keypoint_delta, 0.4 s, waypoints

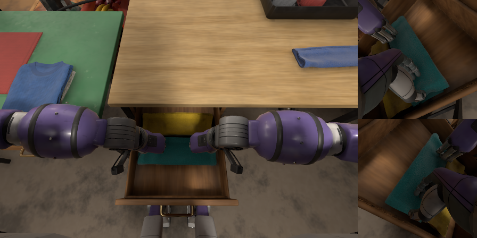R 103 567 136, 37 92 14, -93 37 5, 35, tips 15 22 124, 21 71 125, 4 72 125, -12 71 121. L -111 568 135, -37 92 14, -93 -37 -5, 35, tips 15 -22 124, 21 -72 125, 4 -72 125, -13 -72 121. Base. Head 0 66. Camera 1285, 0 91 41, 100 0 0

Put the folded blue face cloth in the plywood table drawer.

R500495500502500500494502500t500500500i500500500m500500501r500500500 L498494500508504501500500500t500500500i500500500m500500500r500500500 B500500500 E500498
